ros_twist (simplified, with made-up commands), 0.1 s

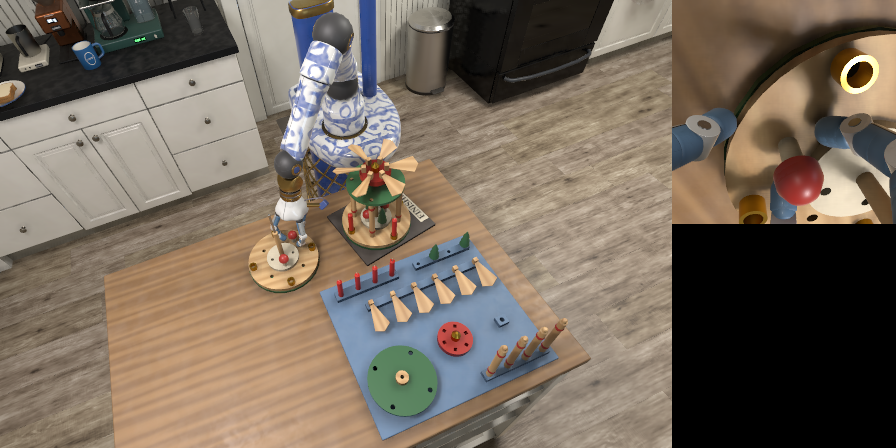R 403 -308 35, 15 -16 -98, 66 -72 22, 51, tips 0 -41 146, 26 15 147, -26 15 146. Base. Camera 1164 -388 1033, -59 17 -79, 37 92 -8

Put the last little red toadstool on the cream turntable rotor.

twist: {linear: {x: -0.002, y: 0.007, z: -0.005}, angular: {x: -0.25, y: -0.25, z: 0.04}}
gripper: {position: 0.052}
thumb: {thumb_x: 0.000, thumb_y: 0.000, thumb_z: 0.000}
index: {index_x: 0.000, index_y: 0.000, index_z: 0.000}
middle: {middle_x: 0.000, middle_y: 0.000, middle_z: 0.000}
cmd_vel: {linear: {x: 0.000, y: 0.000}, angular: {z: 0.00}}
